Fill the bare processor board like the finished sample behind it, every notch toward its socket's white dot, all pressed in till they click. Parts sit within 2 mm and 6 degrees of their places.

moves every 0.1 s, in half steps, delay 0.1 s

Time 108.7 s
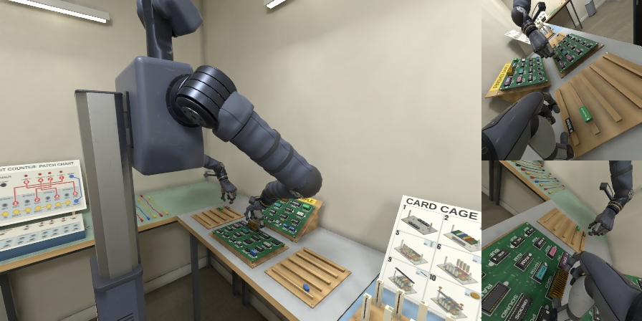C510 R511616482500600500439500579034t515513612i515579611m507545563r490542556l478541551e539537392 L477615550500600500437500577025t516481606i516425608m506457574r490460566l479461559e410527531

hold
hold
R500502500 L500506498
R500504500500498500500 L500514498500502500500
R500506500 L500520500
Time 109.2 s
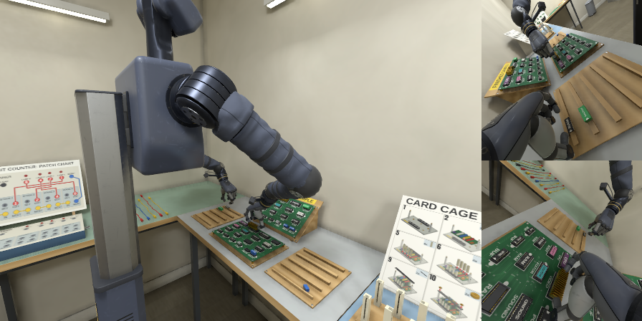C510 R511616482500600500438500579034t515513612i515579611m507545563r490542556l478541551e539537393 L477616550500600500437500578025t516481606i516425608m506457574r490460566l479461559e411528531

R502506500 L502524500500502500500
R500506498 L502524498
R500504498t500506499i500495499 L500522498t500497500i500504500
Rt500502500i500498500 L498514500t501496500i501505500
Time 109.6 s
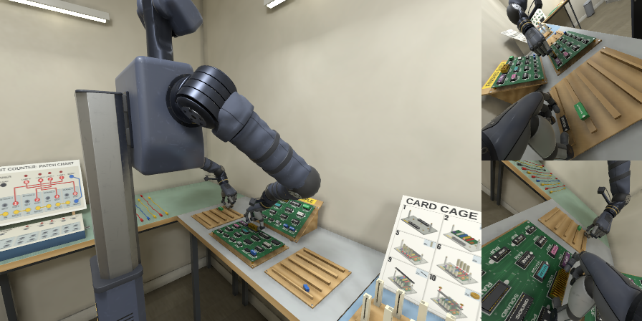C510 R511617482500600500438500579034t515513612i515579611m507545563r490542556l478541551e538537393 L477621550500600500438501578024t516480606i516426608m506457574r490460566l479461559e415531529

R500496500t500499501i500500501 L500508500i501505500
R500484500t500497504i500502504 Li501505500
R500472500t500501499i500500499m500498511r500498510l501498508 Lt500498500i500505500
R502478500t500505497i501496498m500498510r500498509l501498507 Lt500497500i500505500
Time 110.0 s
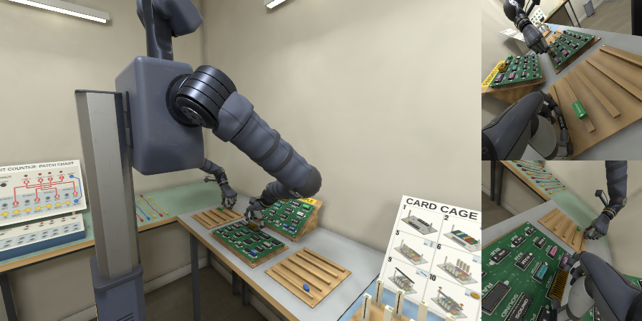C510 R511614482500600500438500579036t515511614i515581614m507544565r490542558l478541553e539536392 L477622550500600500438501578017t517476606i517433607m506457574r490460566l479461559e416532528

R502490500t500507496i501494497m500499506r500499505l501499504 Lt500497500i500505500
R500500498t500506498m500501498r500500497l500501498 Lt500501500i500501500
R500504498t501503496i500499497m500501502r500500502l500500502 Lt500498499i501503499m500500499r500499499l500500499
Rt501505496 Lm500500497r500500497l500500498
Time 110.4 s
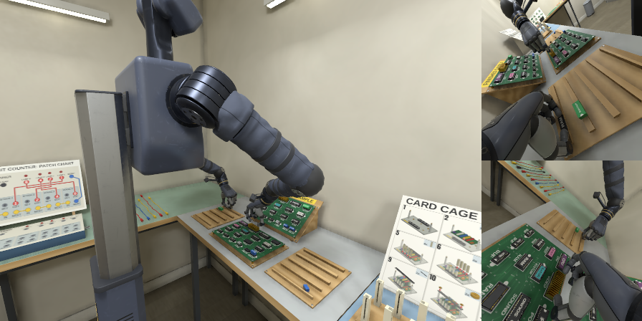C510 R512613481500600500438500579026t515519610i516575610m507544570r491540562l479540556e540536392 L477622550500600500438500578016t517476606i517434608m506457574r490460566l479461559e416532528

R502502500i500500497 Lt500495499i500504499
Rt501501498i501496499 Lt500496499m500500497r500500497l501500497
Rt500498499i500498499 Lm500500497r500500497
Rt500501499i501496499m500500499r500500498l500500498 L500500500i501506498m500500497l501499498
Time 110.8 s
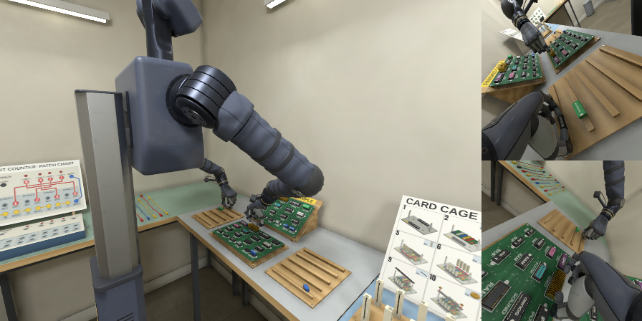C510 R512614481500600500438500579023t517521606i517573607m507544574r490540566l479539560e540536392 L477622550500600500438500578015t517475607i517434608m506456570r490460562l479461556e416532529

Rt500505499i501494498m500500497r500500497 Lt500496498m500500497r500500497l500499498
Rl501500497 Lt500495498i501507497m500500497l500500498
Rt501505499i501495499m500500497r500500497l501501497
Rt500504500i500497500m500500497r500500497 Lm500500497r500499498l500499498
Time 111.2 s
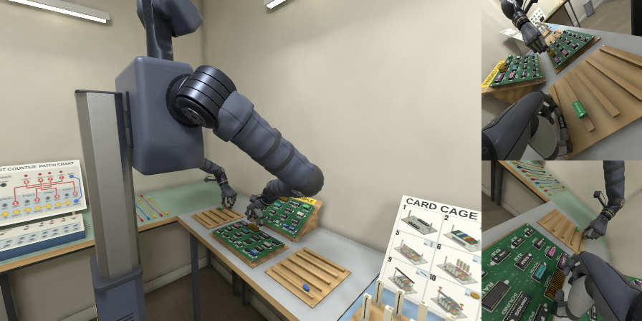C510 R512614481500600500438500579015t517526605i518567606m507544571r491540563l479539557e540536392 L477622550500600500438500578015t517475607i517434608m506456566r490460559l479460554e416531529

Rt499492501i498509502m500500504r500500502l500500502
R500498500t498484509i497518511r500499503l500500503 L500498500
R500496500t499483509 L500494500m500499498r499499498l500499498
R500492500r499500502l500500502 L500486500
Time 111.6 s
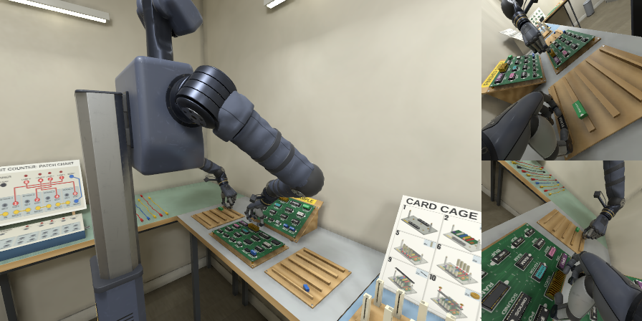C510 R512613481500600500438500579034t516514612i515582615m507544574r491540565l479540558e540536392 L477622550500600500438500578015t517475607i517434608m506456564r490459558l479459552e415531529

R500492498t499495503 L500480500
R500492498 L500478500r500499499
R500494500 L500480500
R502496500 L502488498
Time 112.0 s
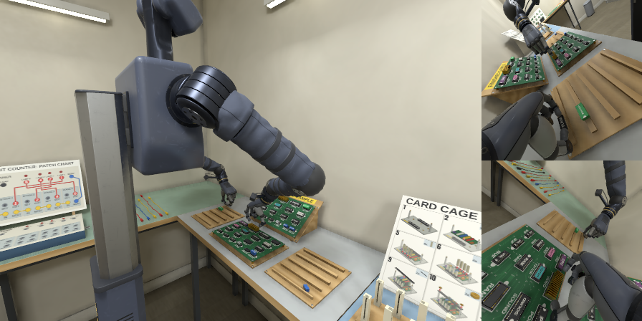C510 R512612481500600500438500579040t515509615i515584617m507544575r490540566l479540560e541535391 L477617550500600500438500578015t517475607i517434608m506455563r490458556l478458551e412529530

R500498500
L500500500
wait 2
R500502498t501505494i501494491
R500504498t502513491i502488491
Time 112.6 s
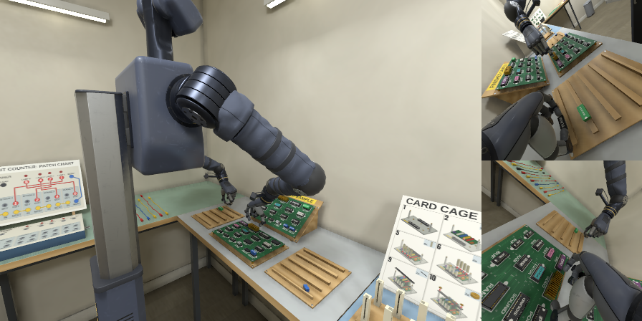C510 R512611481500600500438500579040t515509615i515584616m507544575r490540566l479540560e541535391 L477617550500600500438500578015t517475607i517434608m506455563r490458556l478458551e412529531

R500506498i502489493
R500506500t500501500i500501501m500500499
R500508500t500504498i500496499m500500497r500501498l500500498
R500508500t500500499i500498499m500499500r500501500l500499500
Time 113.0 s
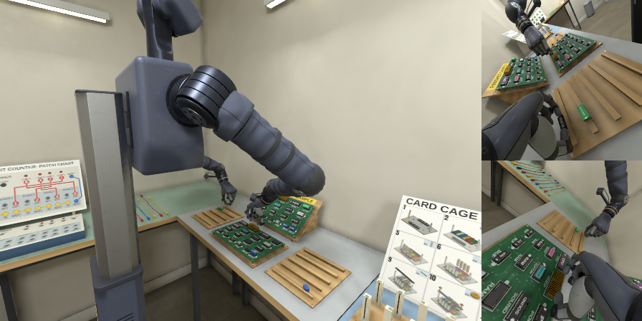C510 R512613481500600500438500579026t516519609i516575609m507544574r490540566l479540560e540536391 L477617550500600500438500578015t517475607i517434608m506455563r490458556l478458551e412529531

R500506500i501494497m500499500l500500499
R500506500t500501499i500499499m500500501r500500501l500500501
R500508500t500500499i500498500
R500508500t500503499i500497499m500500498r500500498l500500499
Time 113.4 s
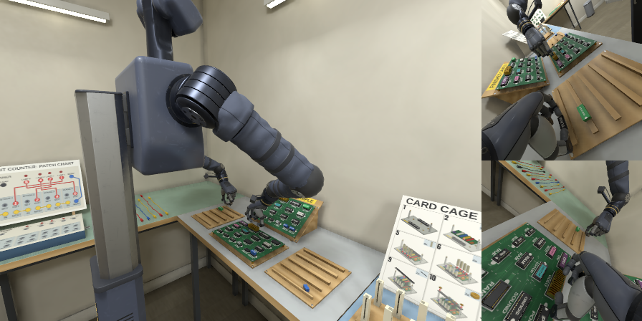C510 R512614481500600500438500579021t516521606i517570607m507543574r490541566l478539559e539537392 L477617550500600500438500578015t517475607i517434608m506455563r490458556l478458551e412529531

R500510500t501501500i500501500m500500501r500500501l501500500
R500512500i500502501r500500501
R500516498
R500520498
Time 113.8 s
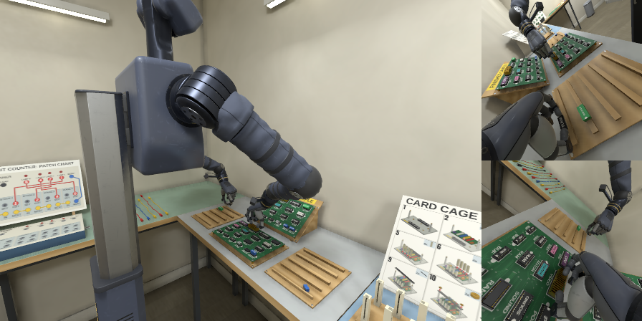C510 R512616481500600500438500579019t517523606i517569606m507543574r490540566l479539559e538537392 L477617550500600500438500578015t517475607i517434608m506455563r490458556l478458551e412529530

R498528498i499502502
R498534496i499503502
Ri499503503
Rt500500502i499504504
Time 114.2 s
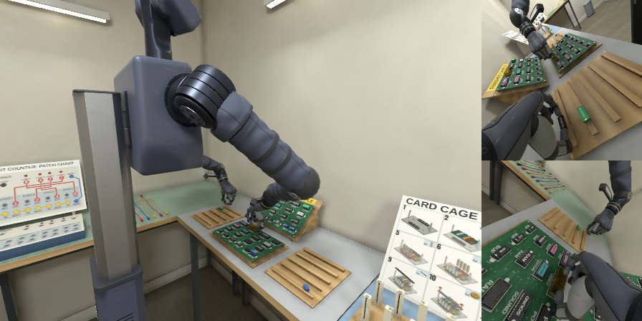C510 R512617481500600501438499579019t517523604i517570605m507544575r490541566l479539559e538538392 L477616549501600500438500578015t517475607i517434608m506455563r490458556l478458551e412529530

Rt500500502i500501502m500500499r500500499
R500532498498500500500t500503501i500498501m500500497r500500498l500500498
Rt500505500i500496500r500500497
R498530496m500500497 L502502504
R500518496t500502501i500498501m500500499r500500499 L506500498
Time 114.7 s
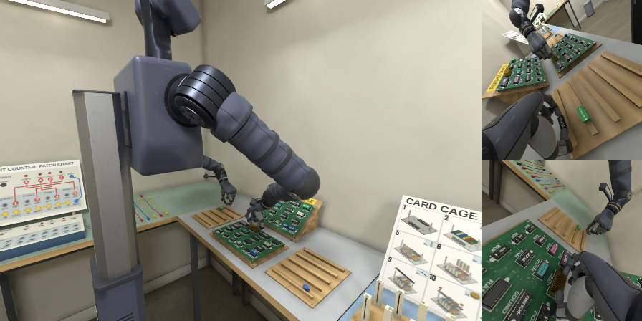C510 R512617482500600501438499579017t517524604i518569605m507544572r490540564l479539558e538538392 L477616549501600500438500578015t517475607i517434608m506455563r490458556l478458551e412529530

R500504496t500497503i499503503m500500502r500500501l500500501 L509496484
R500490494t500494503i499507503r500500502l500500502 L516490453
R502480494t500499502i499501502m500500503 L522484421
R502482490500502502500t500503500i500498500m500500501 L527482397e474490505
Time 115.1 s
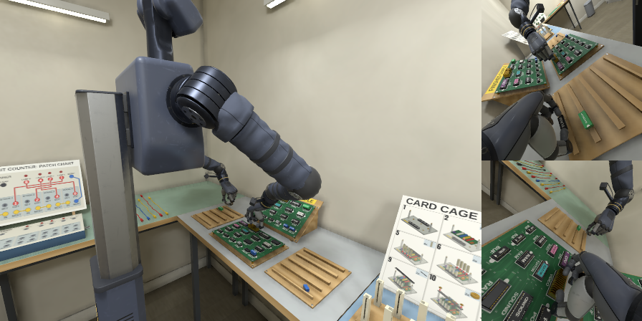C510 R512616481500600500438500579021t516522606i517572607m507544573r490540565l479539559e539537391 L480615542500600500438500578015t517475607i517434608m506455563r490458556l478458551e406528531

R507492480498504504500t501507499i501493499m500500498r500500498l500500498 L531486383500502500500e488492503
R520498457496510506500t500501500i500499500m499500500r500500501l501500500 L535494379
R533500431494514510500t500501500i500499500r500500501e523488437 L535500379t499494497r500499500
R542500408491518512500t500498501i500502501m500500502l500500501e526482417 L536500377500500500500
